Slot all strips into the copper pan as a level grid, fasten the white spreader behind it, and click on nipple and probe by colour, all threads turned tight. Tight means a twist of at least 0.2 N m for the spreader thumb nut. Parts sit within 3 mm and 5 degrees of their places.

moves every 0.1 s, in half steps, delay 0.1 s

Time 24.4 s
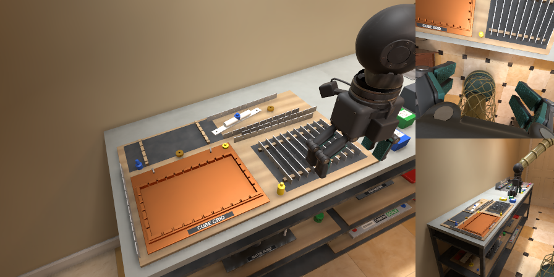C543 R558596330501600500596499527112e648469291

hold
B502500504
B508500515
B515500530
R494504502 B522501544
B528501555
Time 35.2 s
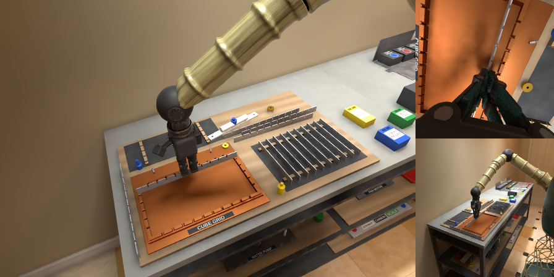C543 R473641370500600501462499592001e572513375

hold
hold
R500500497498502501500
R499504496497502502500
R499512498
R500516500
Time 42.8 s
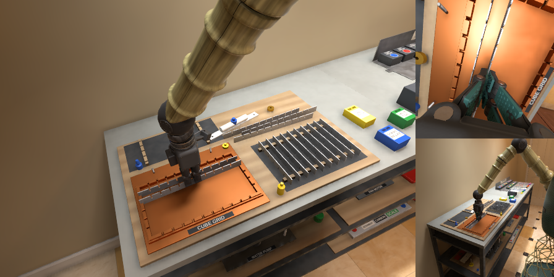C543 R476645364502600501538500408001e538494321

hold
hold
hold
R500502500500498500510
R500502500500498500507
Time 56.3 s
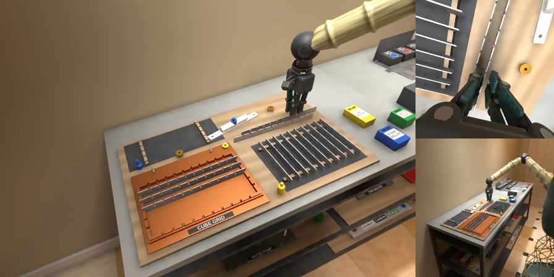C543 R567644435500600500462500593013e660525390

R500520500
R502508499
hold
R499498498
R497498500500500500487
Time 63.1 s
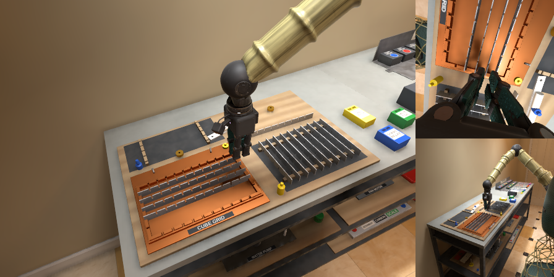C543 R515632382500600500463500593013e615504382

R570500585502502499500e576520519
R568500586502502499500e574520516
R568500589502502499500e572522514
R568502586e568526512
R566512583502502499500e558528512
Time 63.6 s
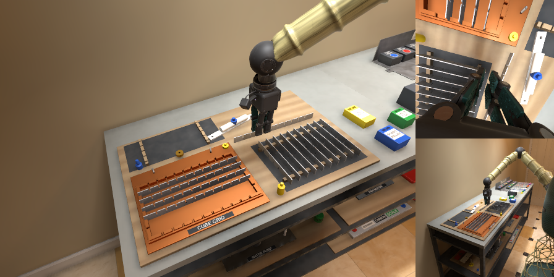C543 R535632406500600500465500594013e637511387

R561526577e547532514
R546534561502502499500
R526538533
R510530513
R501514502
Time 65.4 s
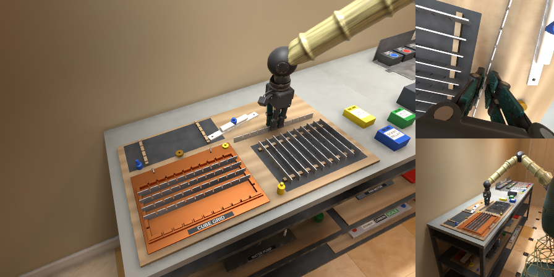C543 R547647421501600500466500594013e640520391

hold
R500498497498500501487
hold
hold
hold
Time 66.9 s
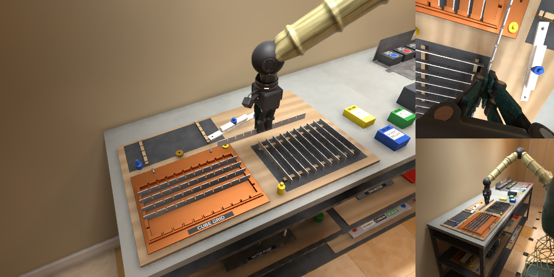C543 R530634400501600500465500594001e626508386

R435500419e429482485
R437500420500498500500e428484483
R434498420e425486480
R435498419e426486477
R435498419500498500500e426488474
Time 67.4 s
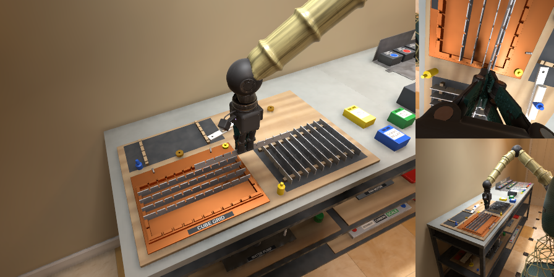C543 R512634378501600500464500593001e605503380

R435498419e425490473
R437500420498498501500
R437500420
R437502420e425496467
R439510426500498500500e425504470
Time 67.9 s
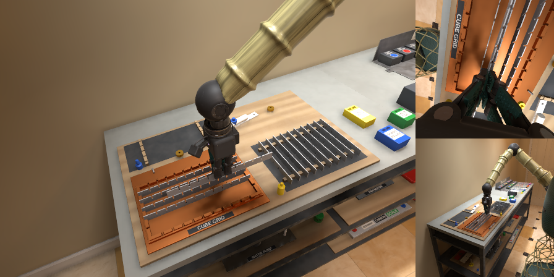C543 R496634359501600500463500593001e588501373

R445520434e429508472
R464526455e445512480
R481526477e468512492
R494516492
R499504498
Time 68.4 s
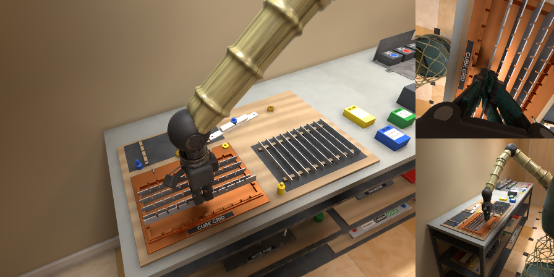C543 R484640344501600500462500593001e571503367

hold
hold
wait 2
R501500502
hold
hold
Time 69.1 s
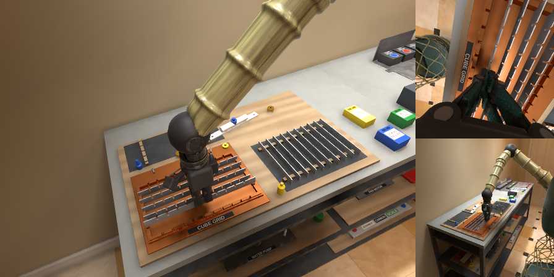C543 R484640344501600500462500593001e571503367

hold
R500502500500498503500
R499506498499498506500
R500512500
R500516500
R501512502
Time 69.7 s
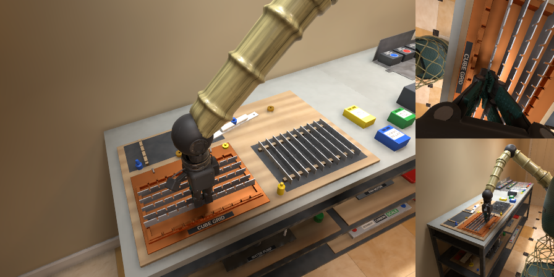C543 R484643344499600500461500592001e571504368

R503506500
R503506500
R499512498502500499500
R499510498502500496500
hold
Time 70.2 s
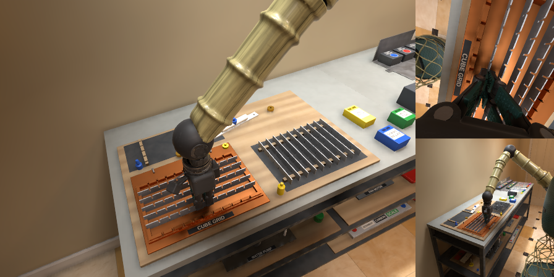C543 R484645344500600500462500592002e569505367

hold
R500502500500500500510
R500502500500500500507
hold
hold
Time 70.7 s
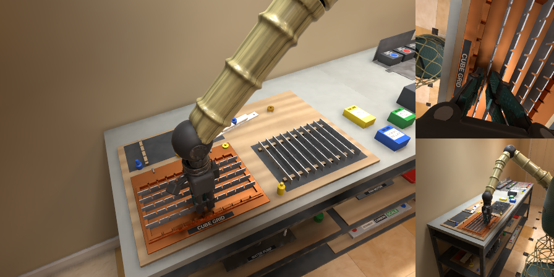C543 R484646344500600500462500592013e568505367

R500496500
R500478500
R505458503500504500500e528482500
R529452518500524500500e547468498
R557458536500546500500e560456496
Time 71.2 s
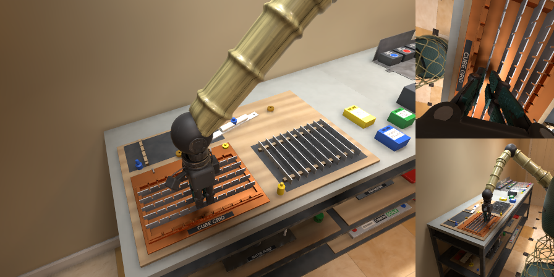C543 R487639346500600501469499595013e574501367

R574474548500560500500e563454493
R581490553500568500500e558458490
R582498558499570498500
R582498558499568498500
R583500557502570499500
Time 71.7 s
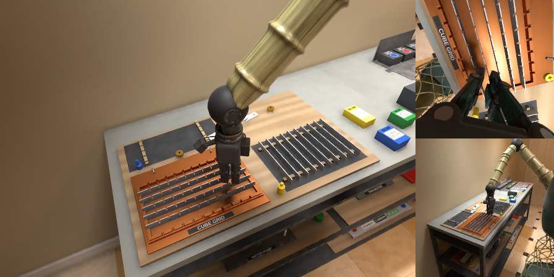C543 R506635359500600500524500597013e588492365

R583500557502570499500e543468481
R582500555500568497500e544474485
R583504557499568498500e538476483
R578510553500566500500e526480484
R569514548502558499500e517486489
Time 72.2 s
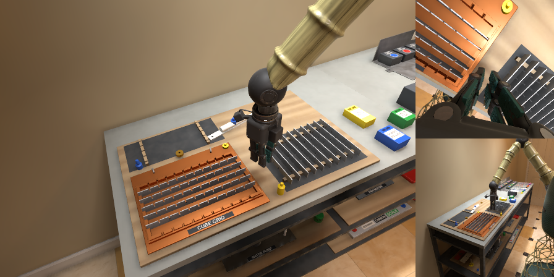C543 R531636376500600500582500557013e602483360

R549520533500540497500
R529522520500524497500
R512516508502510499500
hold
hold
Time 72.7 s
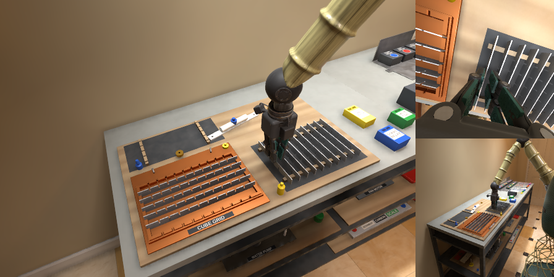C543 R539641381500600500593500538013e602482360

hold
R502516499
R502532496
R500530497
R499518498
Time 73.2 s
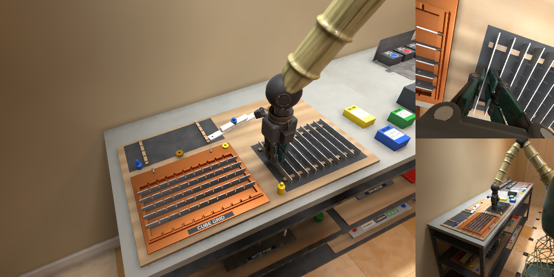C543 R539645380501600500592499538013e599484360

hold
hold
R500500500500500500487
hold
hold
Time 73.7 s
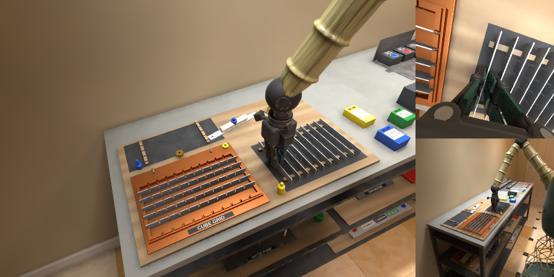C543 R539646380501600500592499538001e597485361

hold
R499496498
R499476498
R498452497
R484432492e542474482
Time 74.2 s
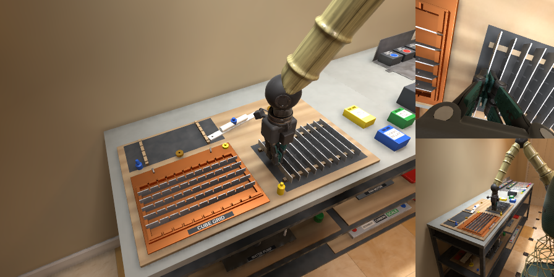C543 R539641380500600500592499538001e600482359

R465426485e529476479
R436444474e490484477
R413470464e451496480
R402490460e431508484
R402498460
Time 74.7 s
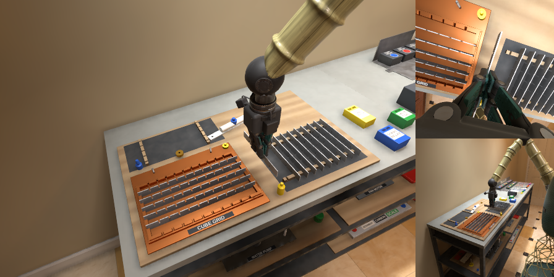C543 R523629374501600500592499538001e598478354

R405500461
R403498462
R402500460e432520485
R402500460e433522487
R405500461e432522482
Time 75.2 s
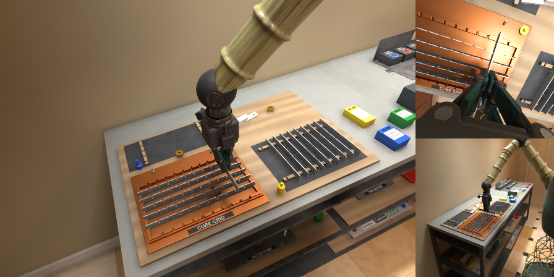C543 R494629363502600501592498538001e574484348

R403500462e433524479
R402500460e434528478
R405500461
R405502461
R405506461
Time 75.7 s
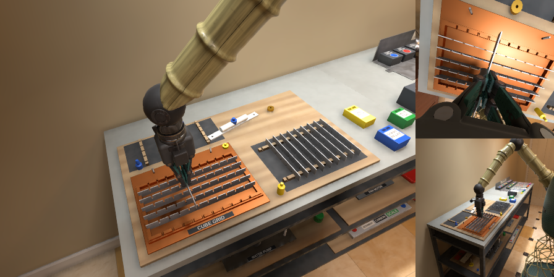C543 R467630352501600501592499538001e555491341

R412516463
R423526467e440544486
R448534480e456540496
R475532491
R493518498
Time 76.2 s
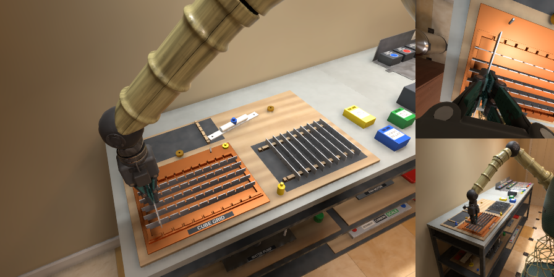C543 R450636346501600501592498538001e542500338

R500506500
hold
hold
R500504500
R502512499501502502500
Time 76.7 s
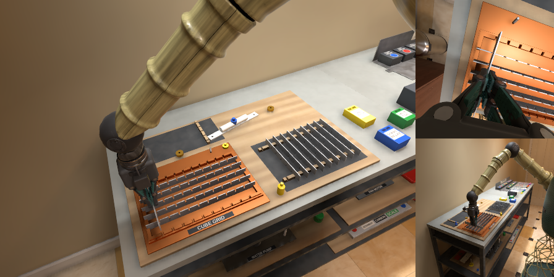C543 R449638346501600501592499538001e540502337

R502526499502502503500
R500534500504500502500
R500524497504500502500
R500508497
R502506499497500500500
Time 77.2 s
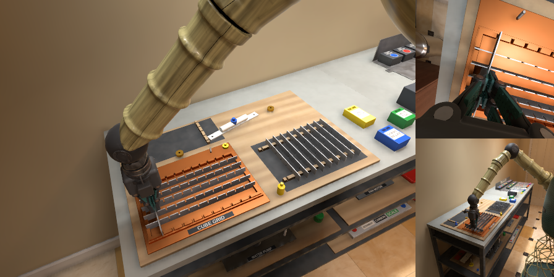C543 R450644345499600503593500538001e537504335

R501512502493500498500
R500512503495500497500
hold
hold
hold
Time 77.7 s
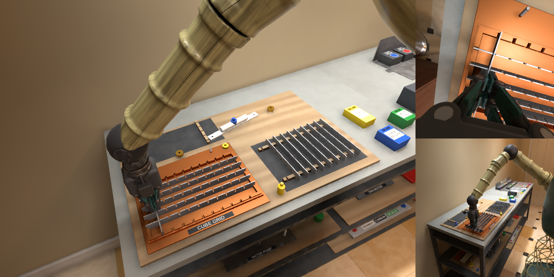C543 R450646345501600500593499538001e537506338

R500502500500500500510
R500502500500500500507
hold
hold
R502494499
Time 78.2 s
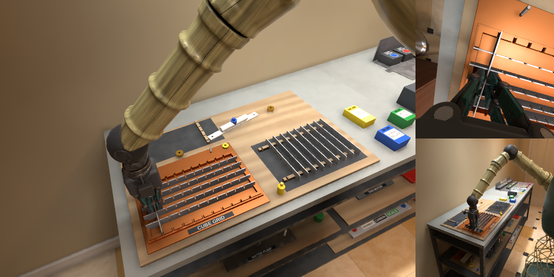C543 R450646346501600500593499538013e537506338

R506476501
R514456504
R538444516
R565446527e566450522
R584462535e574454528
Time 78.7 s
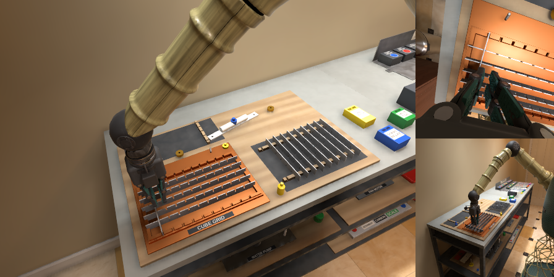C543 R458635349500600500593500538013e547497340

R594480538e571460528
R597492538e567464526
R598496540e567470526
R596500541e566474525
R596500541e567476523
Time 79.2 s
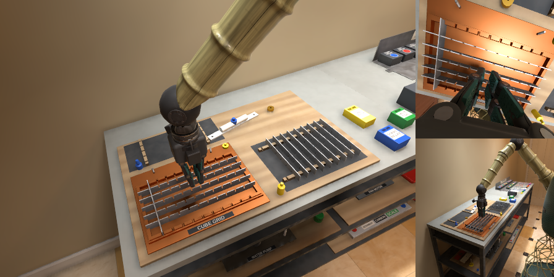C543 R484632359500600500593500538013e566487347

R598500540e567478523
R598498537e569478522
R598498540e569480519
R598500540e571484518
R596500541e571486518
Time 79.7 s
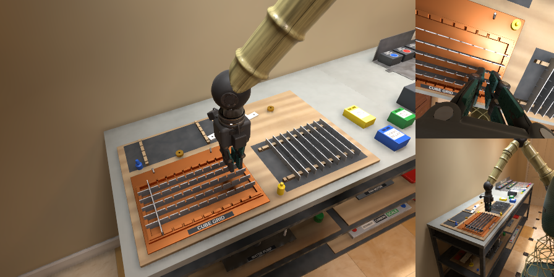C543 R509632369500600500593500538013e582482352

R596500541e572488517
R598502540e571490515
R597506538e568494515
R590516536e558498515
R579526532e541506516
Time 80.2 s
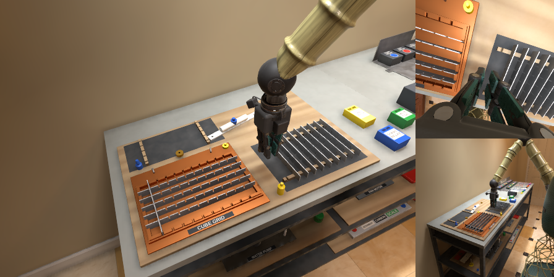C543 R536633379500600499593501538013e603480357

R553532522e514510514
R524532511e492512512
R508522504e485508507
Re492502499
hold
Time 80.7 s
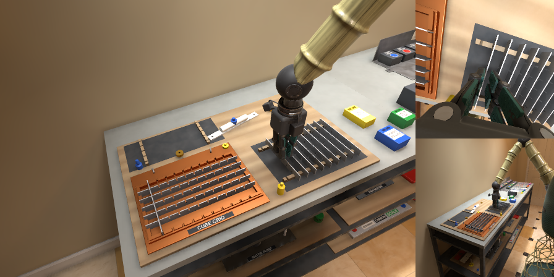C543 R546640383500600499593500538013e608482360

hold
hold
hold
R499500498
R498500497
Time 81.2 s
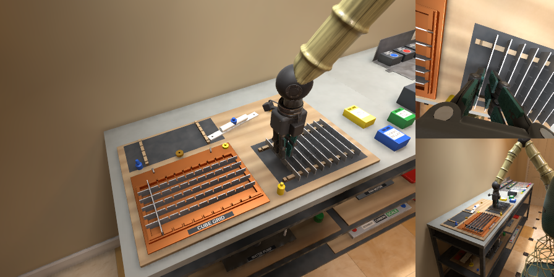C543 R546640383500600500593500538013e607482360

hold
hold
hold
R500516500
R499532498502498499500
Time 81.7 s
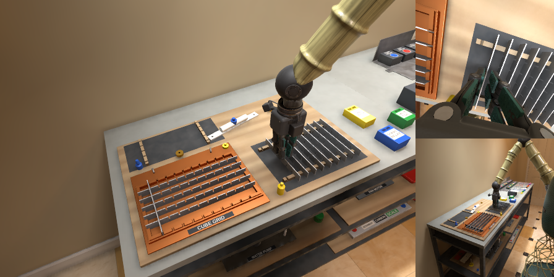C543 R545641383500600500593500538013e607482360

R499530498
R499516498
R502506499
hold
hold
